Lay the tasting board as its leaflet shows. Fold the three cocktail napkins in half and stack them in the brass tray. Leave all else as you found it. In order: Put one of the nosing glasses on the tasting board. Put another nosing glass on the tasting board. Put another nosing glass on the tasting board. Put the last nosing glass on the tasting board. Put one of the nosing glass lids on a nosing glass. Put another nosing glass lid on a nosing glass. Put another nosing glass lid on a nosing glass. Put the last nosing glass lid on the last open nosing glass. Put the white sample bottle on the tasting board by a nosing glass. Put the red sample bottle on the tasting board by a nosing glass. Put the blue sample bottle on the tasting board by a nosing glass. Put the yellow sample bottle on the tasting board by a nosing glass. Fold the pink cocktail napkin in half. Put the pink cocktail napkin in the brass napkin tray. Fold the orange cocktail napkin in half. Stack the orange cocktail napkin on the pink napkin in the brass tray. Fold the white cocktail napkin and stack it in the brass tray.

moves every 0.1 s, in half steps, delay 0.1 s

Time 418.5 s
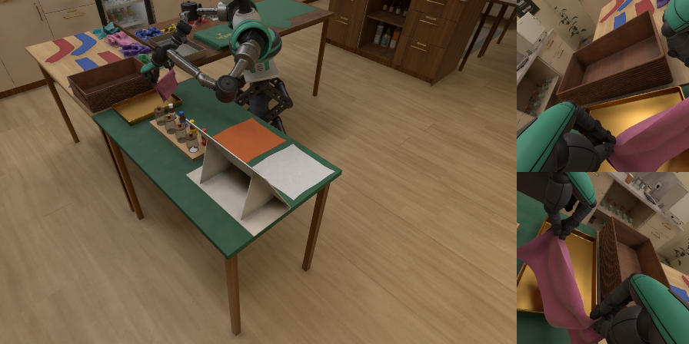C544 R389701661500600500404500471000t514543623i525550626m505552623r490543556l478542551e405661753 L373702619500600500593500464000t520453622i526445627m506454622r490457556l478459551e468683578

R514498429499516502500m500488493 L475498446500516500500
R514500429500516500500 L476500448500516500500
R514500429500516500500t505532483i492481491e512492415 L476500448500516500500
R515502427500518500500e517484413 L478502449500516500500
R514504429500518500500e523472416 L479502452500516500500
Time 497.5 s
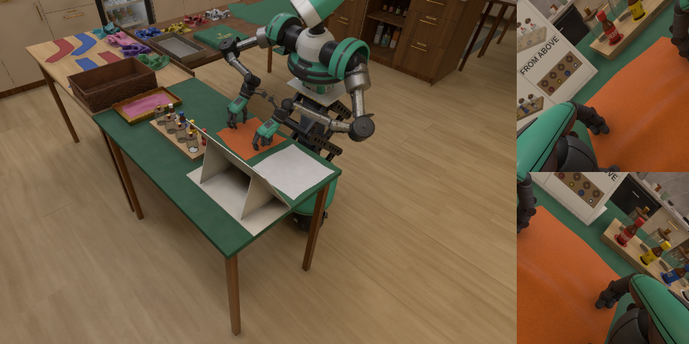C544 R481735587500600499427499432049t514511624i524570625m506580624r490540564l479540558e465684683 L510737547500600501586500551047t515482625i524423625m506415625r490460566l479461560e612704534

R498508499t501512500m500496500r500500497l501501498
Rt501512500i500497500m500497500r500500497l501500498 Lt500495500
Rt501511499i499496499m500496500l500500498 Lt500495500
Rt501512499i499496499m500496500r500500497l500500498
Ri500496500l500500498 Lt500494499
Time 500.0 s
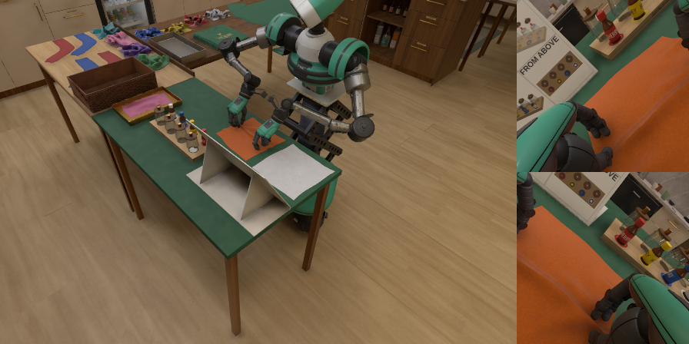C544 R480735586500600499427499432013t515527624i524551626m506559625r490540566l479539560e465684683 L510737547500600501586499551016t516457621i523430625m506423624r490460562l479460556e612704534

Ri500495499m500495500 Lr500500497l500500498
Rm500495500 Lt499511503i501498501m500499501r500500499l500501500
Rm500495500 Lt499507503i500502501m500504501r500500506l500501505
Rm500495500 Lt499505503
Rm500495500 Li500504500m500505500
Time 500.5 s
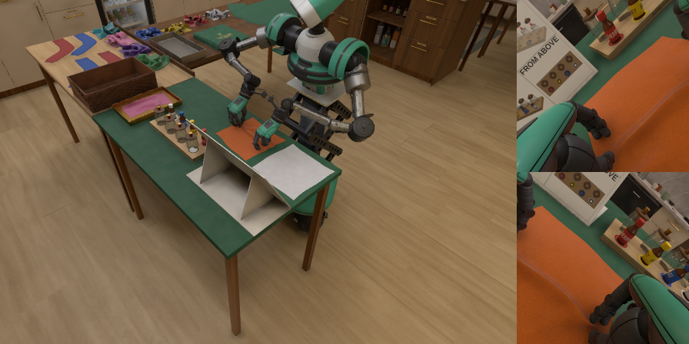C544 R480735586500600499427499432008t515526625i524547625m506552626r490540566l479539560e465684683 L509737547500600501586499551020t515464624i523432625m506426625r491460565l479461559e612704534

Rm500494500 Lt500497500i500505500m500505500
Rt500506500i499499500m500498499 Lt500496500m500505500
Rt501511498i499497499m499497498r500500498l500501498 Lt500496500i500505500m500505500
Rt501515497i498496498m499496497r500500497l501500497 Lt500497500i500505500m500505500
Rm500496498 Lt500496500i500505500m500505500
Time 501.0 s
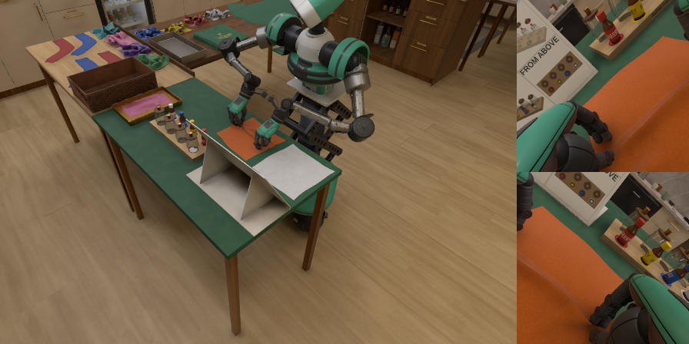C544 R481735587500600500427500431000t515532624i523545624m506548624r490540564l479539558e465684683 L509737547500600501586499551009t515460625i524439625m506433626r491460566l479461559e612704534

R498502499r500500497l501500497 Lt500495500i500505500m500505500
Rr500500497 Lt500495500i500505500m500506500
Rl500500497 Lt500496500i500505500m500506500
Rr500500497l500500498 Lt500496500i500505500m500506500
Rl500500498 Li500506500m500506500
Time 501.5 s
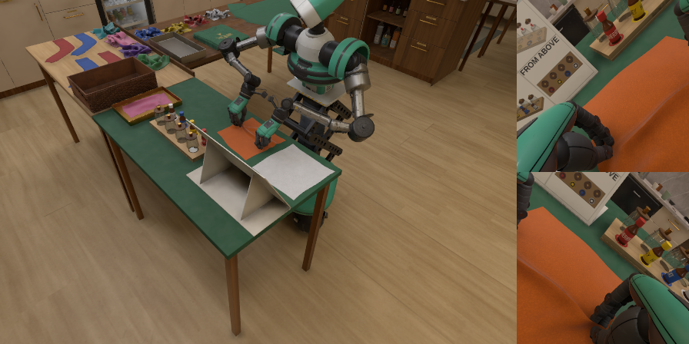C544 R481735587500600500427500431000t515532624i523546624m507548624r490540560l479539554e465684683 L509737547500600501586500551000t515455625i524445626m506438626r491460566l479461559e612704534

Rr500501497l500501498 Li500506499m500507499
Li500507498m500507499
Rr500501498 Li499506498m500507499
Rr500501498l500501499 Lm500506499
Lm500506499
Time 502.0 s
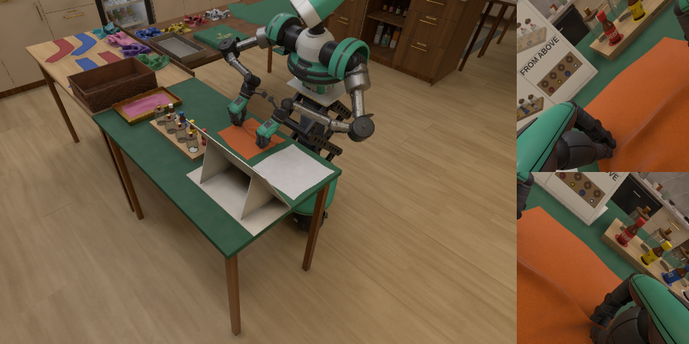C544 R481735587500600500427500431000t515532624i523546624m507548624r490542557l479541552e465684683 L509737547500600501586500551000t514456625i525450626m507446626r491460566l479461559e612704534

Rr499501499l500501499 Lm500507499
Rr499502499l500501499
Lt501493498i499502499m499503498
Lt501488496i498504498m499504497r499500498l500500499
L502500501t501485495i498506498m499506496r500500497l500500497
R498498499 L501494498
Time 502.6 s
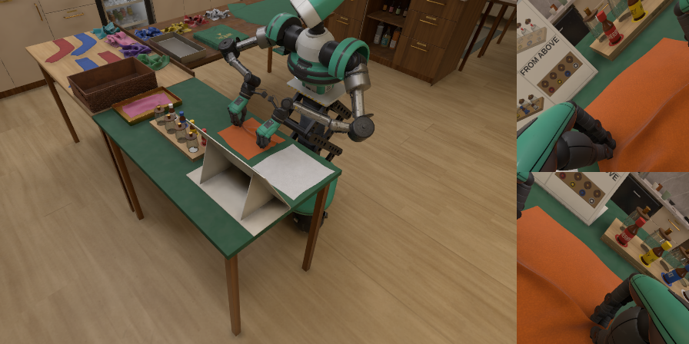C544 R481735587500600500427500431000t515532624i523546624m507548624r490543556l478542551e465684683 L509737547500600501586499551000t515455625i524449625m507447626r490460565l479461559e612704534

R498496499 L501490498r500500497
R498494499 L498488499r500500497l501499498
R500494500 L500490500l501499498
Lr500500497l500499498
Lt500500499i499499500m499502500l500500498
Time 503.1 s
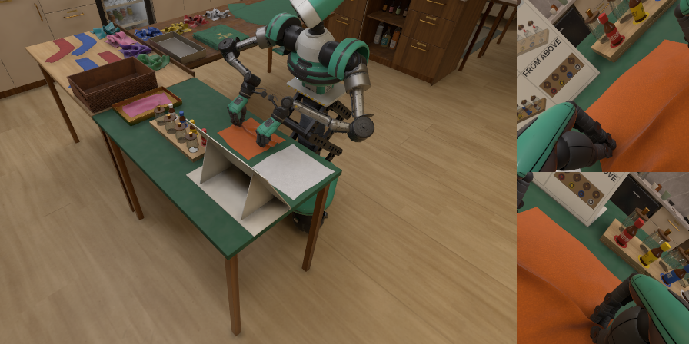C544 R480734586500600500427500432000t515533624i523546624m507548624r490543556l478542551e465684683 L510735546500600501586499551000t515455625i525451625m507448626r490460561l479460555e612703534

Lt500502500r499499500l500501500
Lt501501499r500499503l500501503
Lt501498499i500499500m500501499r500500505l500501504
Ll500500504
Lt501496499i500499500m500501499
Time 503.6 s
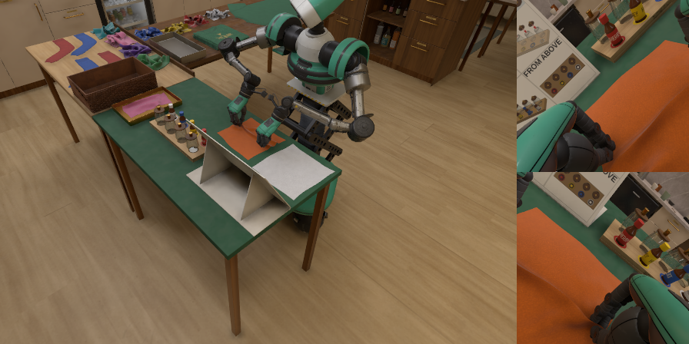C544 R480734586500600500427500432000t515533624i523546624m507548624r490543556l478542551e465684683 L510735546500600501586499551000t514459625i523452625m506449626r490460563l479461557e611703534

Rt501507498i500499500m499500499r500500501l500500501 Lt501498499i501493502m500499500r500500501
Rt500495500i502514503m500514502r500499502l501498502 Lt501512501i503484503m501486502r500500501
R499500497t500480501i503531503m500526502r500499505l500499504 L498500499t501526501i502469502m501471502r500500502l500501501
R495500496t500473501i502534501m500535501r500498505l501498505 L498500499499500502500t501533500i502465500m500471500
R495498496499500502500t500478500i500526498 L498500499498498504500i500475497m499479498
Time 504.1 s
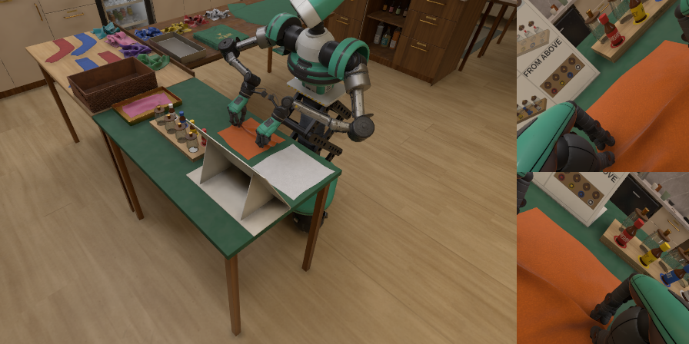C544 R480735586500600500427500432028t515523625i526565628m507566626r490542559l478540554e465684683 L509735546500600501586499551028t515474626i525432629m507429628r490460566l478461559e611703534

R495498496i498516497m500515499r500500502l500500502 L498500499t501517498i498487497m499489498
R495498496499500502500r500500502l500500502 L498500499497500501500t500510498m500494499
R495500496r500500502 L497500496496500503500t500504499
R495500496497498501500r500500502 Lt500499500
R495500496r500500502l501500502 L498498499498498504500
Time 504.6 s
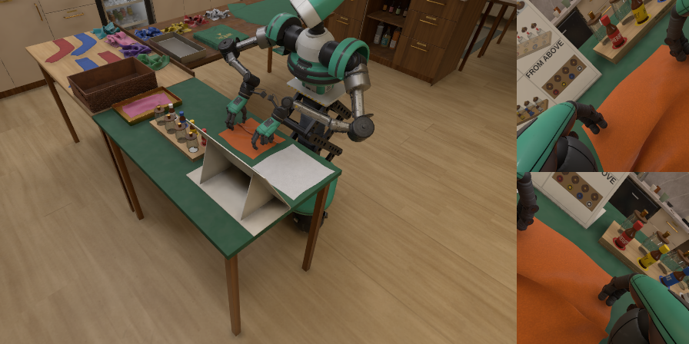C544 R479734585499600499427498431065t515506624i524587625m507587625r490541563l478540558e465684682 L509735546498600499585503552068t515496624i523413625m506413625r490460566l478461560e612704534

R495498496499500502500 L498498499
R496498494499500502500 L498500499498500504500
R496498494r500499501
R495500496499500502500 L501502498
R495498496 L500504500
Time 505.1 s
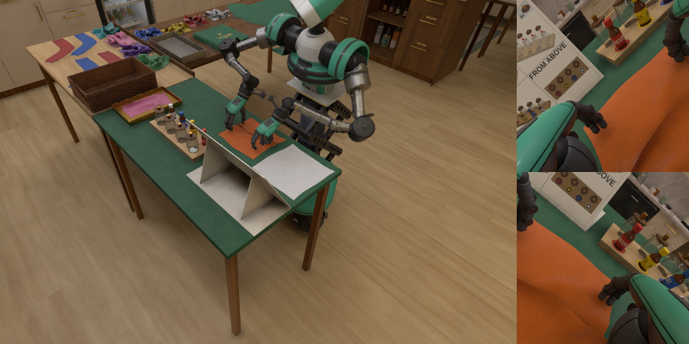C544 R478734583498600498428497431066t515506624i524587625m507587625r490541565l479539559e465684682 L508735545496600498585505552066t515494624i523413625m506413625r490460566l478461560e612704534

R495500496499500502500 L500504500
R495500496 L500504500
R499502497497500501500
R500502500 L500502500
R500502500 Lt500499500
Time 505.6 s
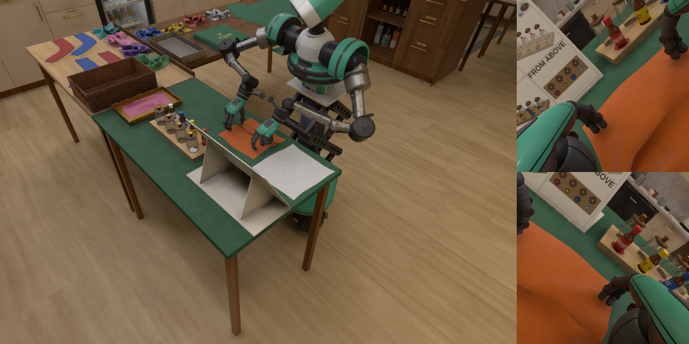C544 R477734582497600496428495431066t515506624i524587625m507587625r490540566l479540559e465685682 L508736545496600498585505552066t515494624i523413625m506413625r490460566l478461560e613704534

hold
hold
hold
R500498500503498499500t500496500i500504500m500505500 L502500501501498498500t500504500i500495500m500495500
R500496500504498497500t500490500i500510500m500510500 L503498499502498496500t500511500i500490500m500490500
R500496500505498494500t500487500i500513500m500514500 L503496499503496495500t500517499i500489501m500487500
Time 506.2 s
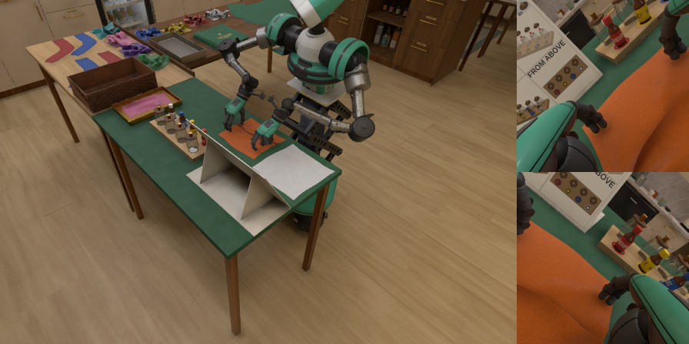C544 R477734582498600498428497430079t515500624i524594625m507594626r490540566l479540559e465685681 L509736545498600498585503553080t515501624i523406625m506406625r490460566l478461560e612704534

R500494500505498494500 L503494499503496493500t500511500
R501494498508496493500 L503494499506496492500t500504500i500495500
R499494497508496493500 L503496499506496492500
R499496497508496493500 L504496497504494491500
R496496498508498493500 L502496496504494491500t500499500
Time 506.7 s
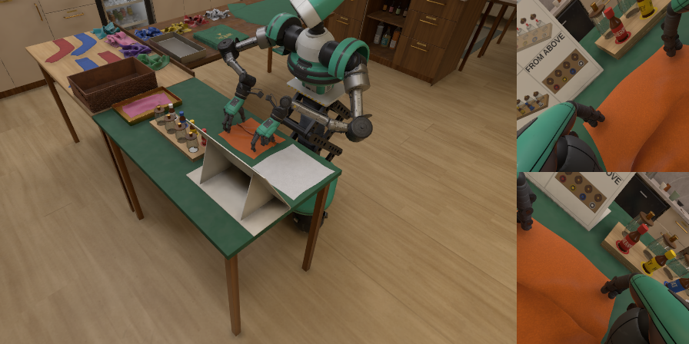C544 R477733582504600505431506428094t515493624i524601625m507601625r490540566l479540559e464683680 L510734545505600503582495557094t515508624i523399626m506399625r490460566l478461560e609704534

R496496498508498493500 L497496496506496492500
R495498496506498492500 L495498497507496490500
R495498493506498492500 L494500495507496490500
R494498495508498493500 L494500495506496492500
R495498496507498495500 L494500495505498494500
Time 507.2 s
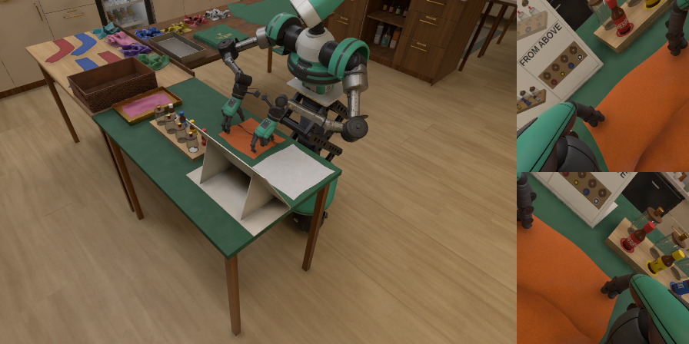C544 R476733581510599511432515428094t515492624i524601625m507601625r490540566l479540559e464683677 L509734544511599509579486559094t515507624i523399626m506399625r490460566l478461560e604704534

R496500498504500495500 L495498496503498495500
R498500499
hold
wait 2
R500502500 L500502500
R500504500 L500504500
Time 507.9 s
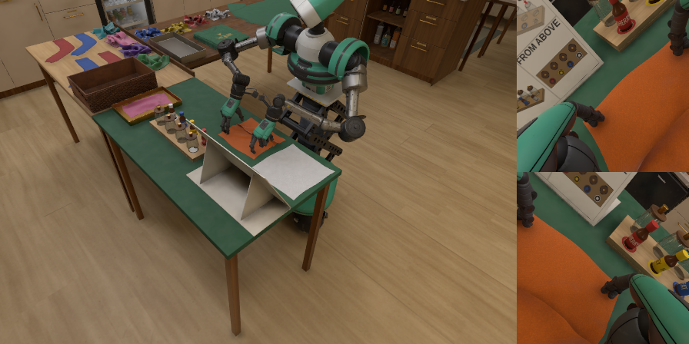C544 R476733581512598513433517428094t515492624i524601625m507601625r490540566l479540559e464682676 L508734544514599510579483560094t515507624i523399626m506399625r490460566l478461560e602704534

R502504501 L502504501
R502506501 L500502500
R498506499 L498504499
R496506498 L495504496
R494504495 L492504494
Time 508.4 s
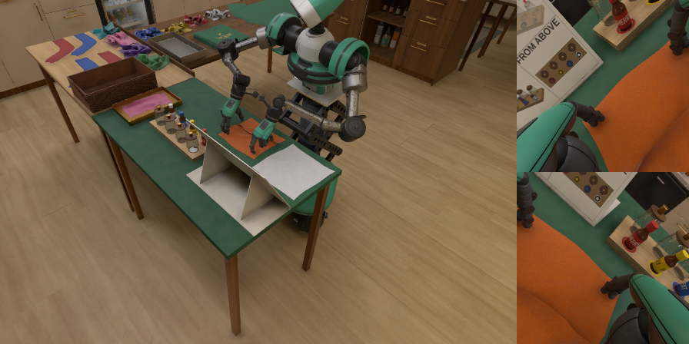C544 R475733581511599512432517428093t515492624i524601625m507600625r490540566l479540559e464683676 L508735544513599510579484560093t515507624i523399626m506399625r490460566l478461560e602704534

R490506493 L489504490
R488506492m499503500 L487504489
R486506491 L486504487m500494500
R485506490m499508500 L485504486m500493500
R485506490m499509500 L485506486m500492500
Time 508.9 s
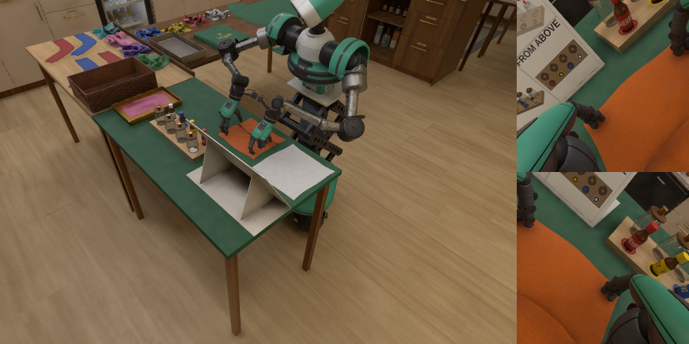C544 R474733579511599512433517428090t515492624i524601625m506595625r490540566l479540559e464683674 L506735542513599510579484560091t515507624i523399626m506404625r490460566l478461560e600704534

R485506490m499511500 L486506489m500491500
R486506489m499512499 L486506489m500490500
R486508489m499513499 L484506488m500489499
R486508489m500514499 L485506486m500488499
R485508490m500514499 L485506486m499487499
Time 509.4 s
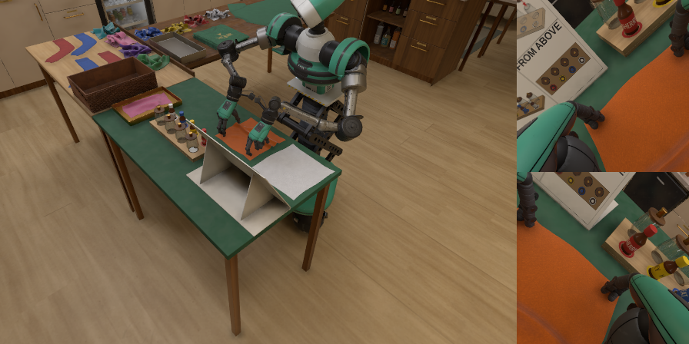C544 R471733577511599512433517428091t515492624i524601625m505596625r490540566l479540559e464683673 L503735539513599509579484560091t515507624i523399626m506403625r490460566l478461560e597704534

R485508490m500515499 L485506486m499487499
R485508490 L485506486
R485508490m501515499 L486506487m500488499
R486508491 L488506488
R490508493m501515498 L489506490
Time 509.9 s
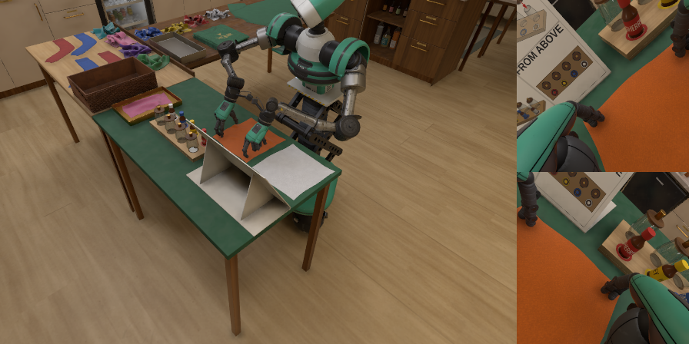C544 R468733575511599512433516428093t515492624i524601625m506600625r490540566l479540559e464683671 L500735537513599509579484560094t515507624i523399626m506398625r490460566l478461560e595703534

R492508494
hold
Lm500492499
Rm500511499
hold
R498506499m500510499 L499506497m500493499
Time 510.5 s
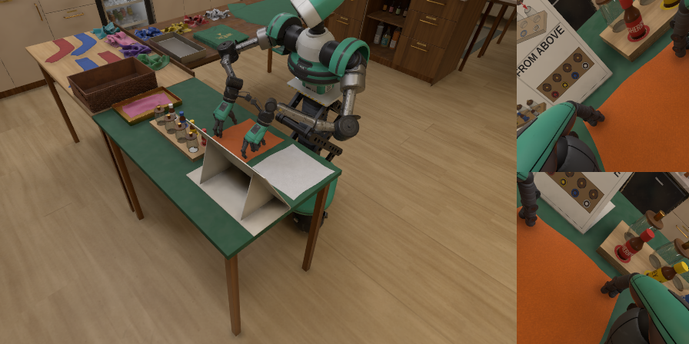C544 R468733574511599512432516428095t515493624i524601625m507604625r490540566l479540559e464683671 L499735536513599509579484560095t515507624i523399626m506397625r490460566l478461560e595703534

R500504500501498498500m500509499 L501502498500500500500
R501500503500498500500m500507499 L502500501m500494500
R501496503497500501500 L504496502499502502500m500496500
R503494504497500501500m500501500 L504492502498502504500m500499500
R504494502497500501500m500494501 L504492502m500503500
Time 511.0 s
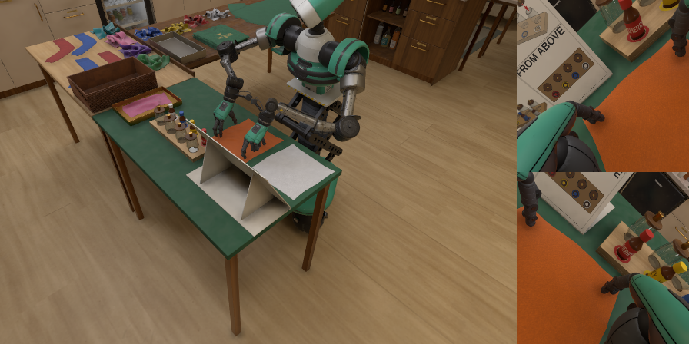C544 R468732575510599511433514427096t515493624i524601625m506611624r490540566l479540559e464683672 L499734536511599508579487559096t515507624i523399626m506392625r490460566l478461560e596704534

R504496502m500491501 L503496504m500506500
Rm500492501 Lm500506500
hold
hold
R502500501499500502500t500503500i500496500m500498500 L502500501t500497500i500502500m500504500
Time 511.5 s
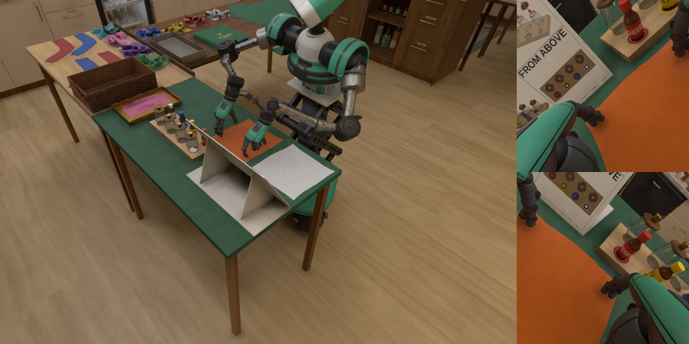C544 R468732575510599510433514427093t515493624i524601625m506602626r490540566l479540559e464683673 L500734537511599508579486559094t515507624i523399626m506398625r490460566l478461560e597703534

Rt500509500i500491500m500492500 L503498504499500502500t500491500i500508500m500509500
R505500504496500503500t500512500i500487500m500489500 L506498505498500504500t500488500i500511499m500513500
R508500506496498505500t500512500i500489500m500488500 L509500509497502505500t500488500i500510500m500512501
R512500508495498506500t500505500i500494500m500495500 L513500511497502507500t500495500i500504500m500505501
R512500508493500505500t500504500m500495500 L514500511494502508500
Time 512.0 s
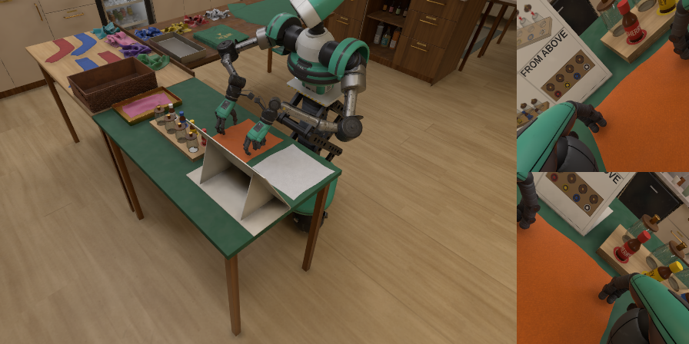C544 R470732576506600507433510427066t515506624i524586625m506589625r490540566l479540559e464683675 L501734538507600506580490559067t515494624i523411626m506413626r490460566l478461560e600704534

R512500508493500505500t500504500i500498500m500499500 L514500511494502508500t500490500i500505500m500504499r500500499l501499499
R514500509493500505500t500512499i499494500m500495499r500500498l500500498 L514500511494502508500t500498500i500501500m500502500r499500500l501500500
R514502509494498508500t500502500i500498500m500498500r500500501l500499500 L514500511495502506500t500495500i500502500m500503500
R512502508494498508500t500497500i500501500r500500501 L514500511495502506500t500503500i500501500m501500500
R512502508493500505500l500500501 L513502511496502509500
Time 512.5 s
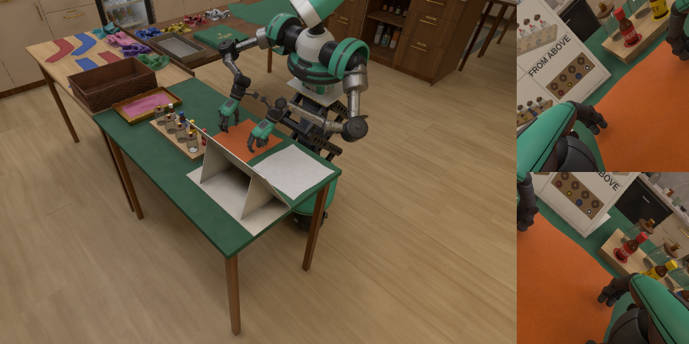C544 R472732578500600501433501426058t515511624i524583625m506585625r490540566l479539559e465684678 L505734541501600501582499558060t515489625i523413626m506415625r490460566l479461560e606705534

R510502507493500505500i500502500 L510502511496500509500m500499500
R508506506495500506500 L509506509496500505500
R506510505496500505500 L505510507496500503500t500501500
R504510502 L504510502499500502500
R502506501 L502506501499500502500
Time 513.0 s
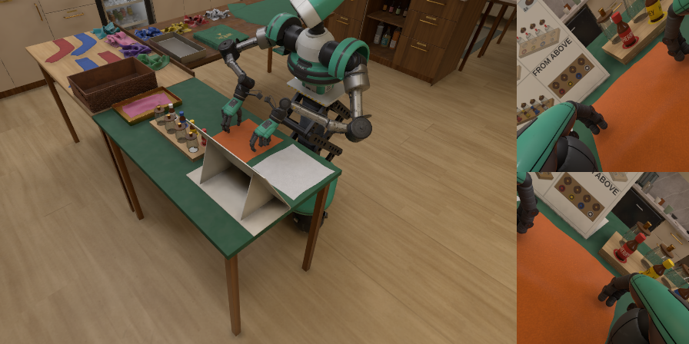C544 R474734579497600496433495426062t515508624i524585625m506586625r490540566l478539559e465685681 L506735543496600497582505557062t515492625i523414626m506414625r490460566l479461560e610705535

L502502501
hold
L500500500
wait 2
R500502500 L500500500
R500504500 L500502500
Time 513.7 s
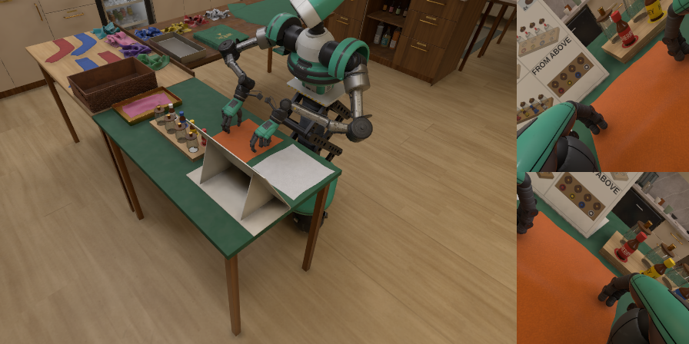C544 R474735579497600496433495426062t515508624i524585625m506586625r490540566l478539559e465686681 L506736543496600497582505557062t515492625i523414626m506414625r490460566l479461560e610706535

R500506500 L500504500
R500506500 L500504500
R500506500 L500504500
L500504500
R498506499 L498504499
R496504498499500502500 L495504496
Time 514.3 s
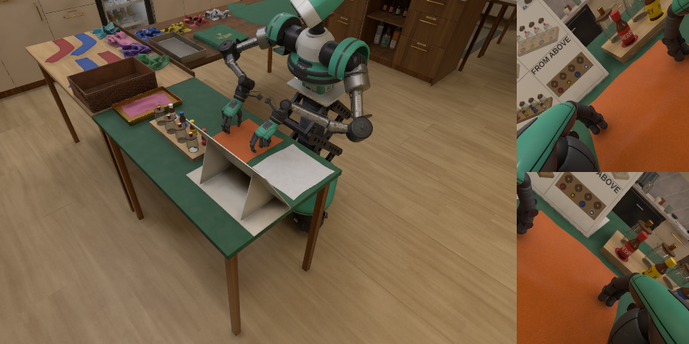C544 R474735579497600496433495426062t515508624i524585625m506586625r490540566l478539559e466686681 L506736543496600497582505557062t515492624i523414626m506414625r490460566l479461560e610706536

R494504495 L495504493
R490504493t500502500 L491504491
R488504492 L489504490
R486504491t500505501 L489502490t500496500
R487504489t500507501 L489502490t500494500
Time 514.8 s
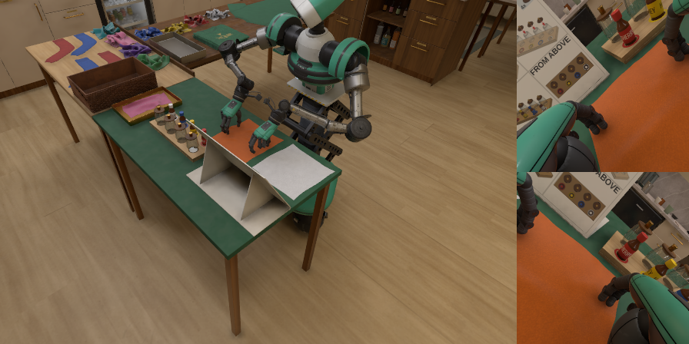C544 R473735577497600496433495426067t515503624i524585625m506586625r490540566l478539559e465686680 L505737541496600497582505557067t515496624i523414626m506414625r490460566l479461560e609706535

R487502489t500509501 L489502490t500494500
R486502491t500511500 L489502490t500493500
R486504491t500511500 L490504489
R487504489t500511500 L490502489t500493500
R487502489t500510500 L488502488
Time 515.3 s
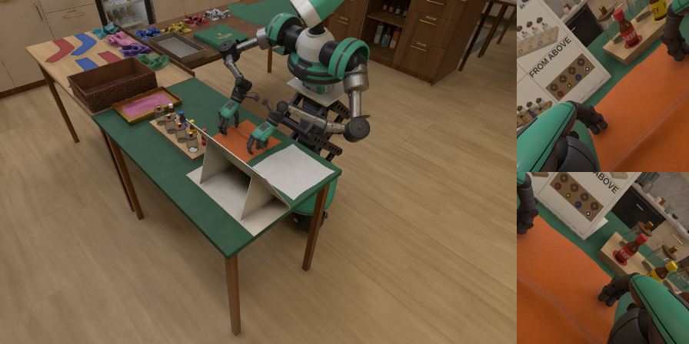C544 R470735575497600497433495426065t515505624i524585625m506586625r490540566l478539559e465686678 L503737539496600498582505557065t515494624i523414626m506414625r490460566l479461560e607706535

R487502489t500510500 L487502489t500493500
R487504489 L487502489
R489504490 L489502490
R488502492 L489502490
R488502492 L491502491t500496500
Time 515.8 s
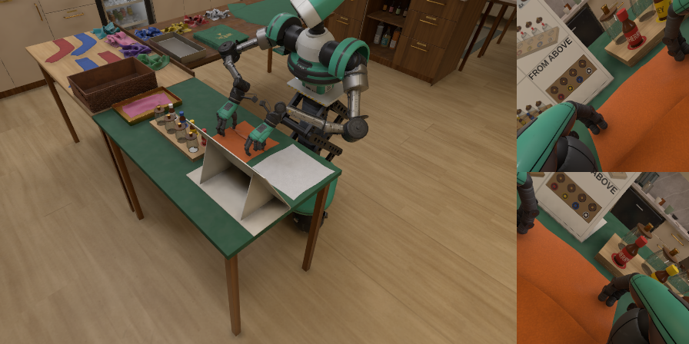C544 R468735573497600496433495426061t515509625i524585625m506586625r490540566l478539559e465686677 L500736537496600497582505557061t515491624i523414626m506414625r490460566l479461560e605706535

R490502493 L493502492
Rt500504500
Lt500497501
Rt500502500
hold
Rt500505500i500497500m500497500 Lt500496500i500502500m500503500
R499504502i500495500m500495500 L502504501t500497500i500504500m500505500
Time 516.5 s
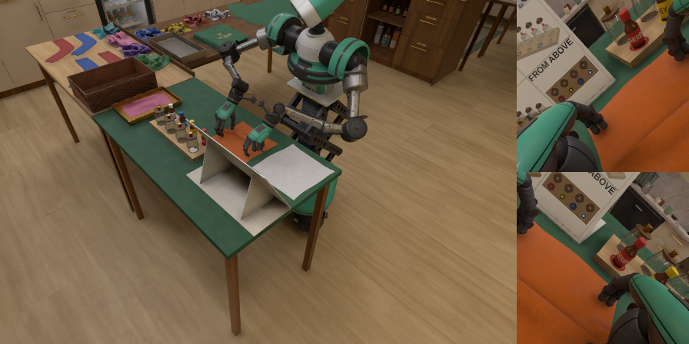C544 R467735572496600496433495426059t515511625i524585625m506585625r490540566l478539559e465686676 L499736536496600497582505557061t515491625i523415626m506414625r490460566l479461560e604706535

R503504504i500495500m500495500 L505504503m500505500
R505504504t500504500i500495500m500495500 L507502503i500504500m500505500
R504504506t500504500i500495500m500495500 L507502503t500497500i500504500m500505500
R504504506t500504500i500495500m500495500 L505502503t500497500i500505500m500505500
R504504506t500504500i500495500m500495500 L506502505t499496500i500505500m500505500
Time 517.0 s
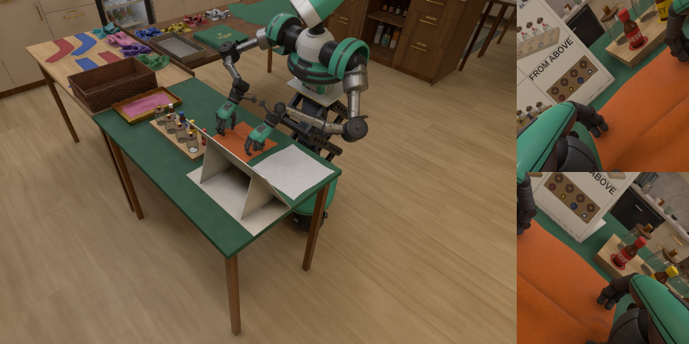C544 R468735573496600496433495426045t515516625i524576625m506577625r490540566l478539559e465686677 L500736537496600497582505557048t516486625i523421626m506423626r490460566l479461560e606706535

R504504506t500504500i500495500m500495500 L506502505i500505500m500505500
R505504507t500504500i500495500m500495500 L507502503t500496500i500505500m500505500
R505502507t500504500i500495500m500495500 L505502503t500496500i500506500m500505500
R504502506t500504500i500495500m500495500 L505502503t500496500i500506500m500505500
R505502504t500504500i500495500m500495500 L505502504t499495500i500506500m500505500
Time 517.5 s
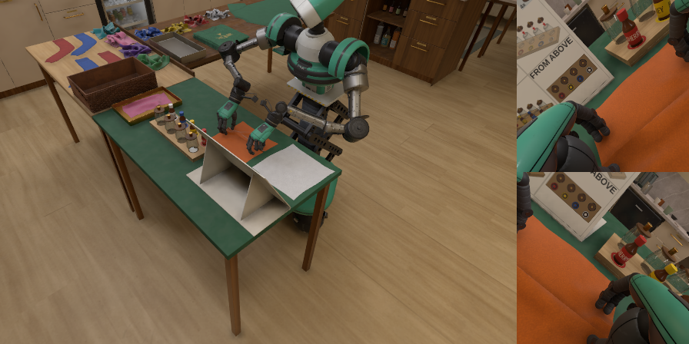C544 R469735575496600496433495426032t515522624i524570625m506570626r490540566l478539559e465686678 L502736538496600497582505557035t516479625i523429626m506430626r490460566l479461560e607706535

R505502504t500504500i500495500m500495500 L505502504t499495500i500506500m500505500
R505502504t500504500i500495500m500495500 L505502503t499495500i500506500m500505500
R504502506t500504500i500495500m500494500 L505502503t500495500i500506500m500505500
R505504504t500504500i500495500m500494500 L505502503t500495500i500506500m500506500
R506504505t499504500i500495500m500494500 L505502503t500494500i500506500m500506500
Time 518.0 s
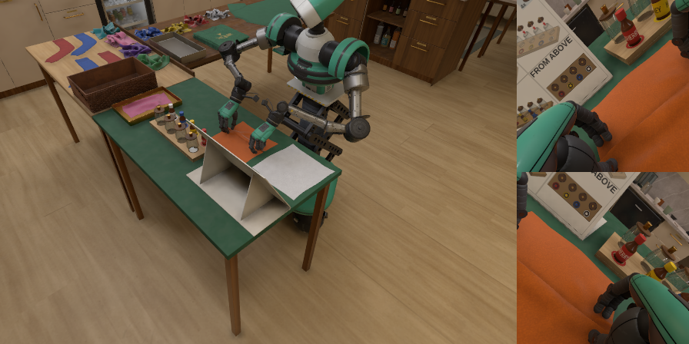C544 R470735576496600496433494426017t516529624i524561625m506562626r490540566l478539559e466686679 L503736539496600497582505557018t515472625i523439626m506438626r490460566l479461560e608706535

R506504505t499504500i500495500m500494499 L507502503t500494500i500506500m500506500
R505504507t500504500i500495500m500494499 L507502503t500494500i500506500m500506500
R504504506t500503501i500495500m500494500 L505502503t499494500i500507500m500506500
R505502504t500503500i500494500m500495500 L505502503t499494499i500507499m500506499
R505502504t499503501i500494500m500494500 L504502502t499494499i500507498m500506499
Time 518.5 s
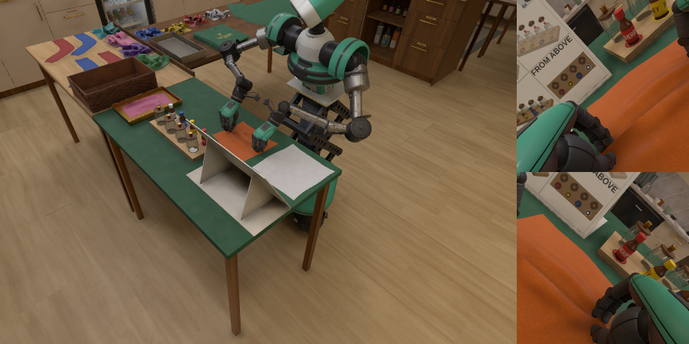C544 R471735577496600496433494426004t516536624i524554626m506555626r490540566l478539559e466686680 L505737540496600497582505557001t516464625i524448626m506448626r490460566l479461560e610706535

R503504504t499505500i500493499m500493499 L504502502t499494500m500505500
R503504504i499493498m500498499 Lt499498499i499503499m500500499
Rt500505499i499495498m500496498 Lt501484495i497509497m499507496r500500498l500499499
Rt501517494i497490496m499490495r500500499l501500499 L500502500t502471487i495516493m498515491r501500497l500500497
R499504502t503529487i494484493m498483491r500500497l501500497 Lt504463481i493521490m498519489l501500497
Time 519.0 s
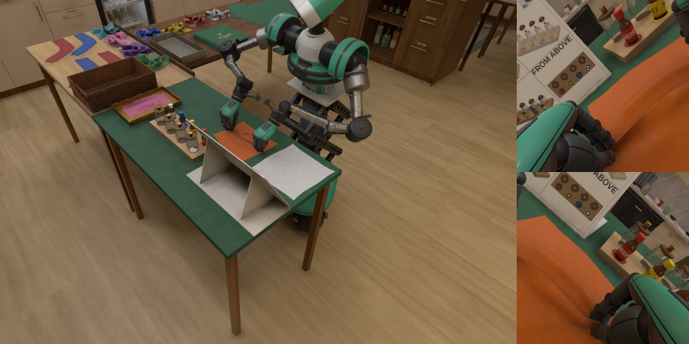C544 R472735577496600496433494426001t515536625i525552626m507554627r490540566l478539559e466686681 L505737540496600497582505557000t516463625i524449626m506449625r490460565l479461559e610706536

Rt504537481i492479491m497479488 Lr500500497l501500497
R499502502r500500497 Lr500500497l501499497
Ri496478490r500500497l501500498 Lr500500497
Rt505537481l501501498 Lm498513492r500500497l500500498
Rt505538481r500500497l500501498 Li492519491r500500497l500500498
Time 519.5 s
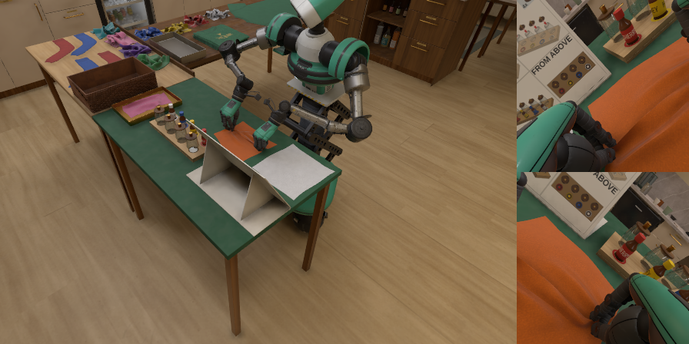C544 R472735578496600496433494426000t515537625i525549625m507552626r490540562l479539556e466686681 L505737540496600497582505557000t518461624i525450626m506455623r490460561l479460554e610706536

Rr500500497l500500498 Ll500500498
Rl500500498 Lr500499498l500499498
Rr500501497l500501498 L500500500
R497498501l500501498 L500492500
R497490501 L500484500r499499499l500499499
